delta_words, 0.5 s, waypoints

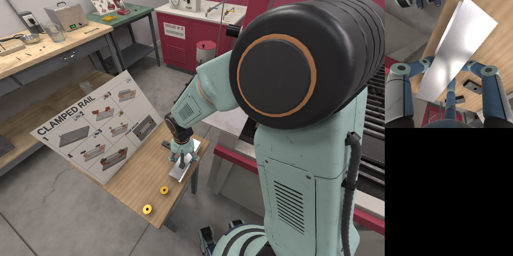R -39 601 307, -1 100 1, -88 -1 47, 45, tips 0 -39 146, 21 17 144, -19 17 144. Base. Head -12 52. Camera 1512, 0 79 62, 100 0 0

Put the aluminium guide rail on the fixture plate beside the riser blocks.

R right 57 up 81 away 23 cw 10 close 15t500519495i491489495m511487494 B500500500 E500499
